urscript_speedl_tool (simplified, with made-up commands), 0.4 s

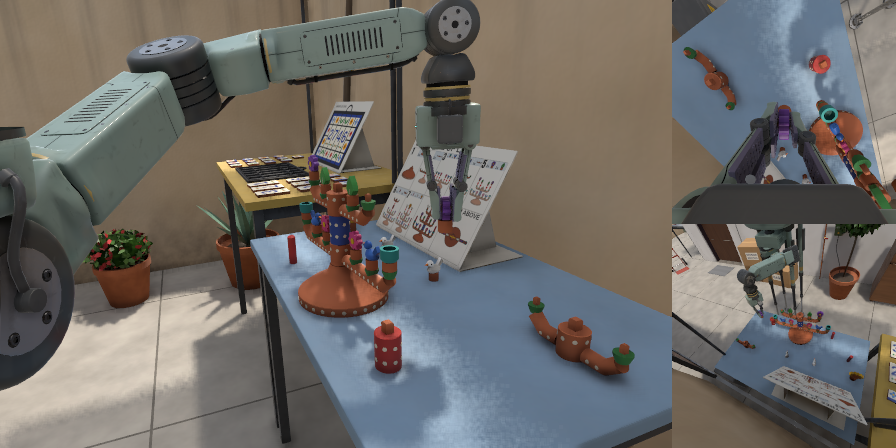R 156 169 620, 1 100 1, -99 1 13, 14. Base. Camera 408, -1 29 96, 100 5 0

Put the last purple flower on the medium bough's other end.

speedl(in_tool([-0.082, 0.120, -0.111, 0.00, -0.01, -0.71]), a=5)
rq_move(241)
set_base([0.000, 0.000, 0.000])
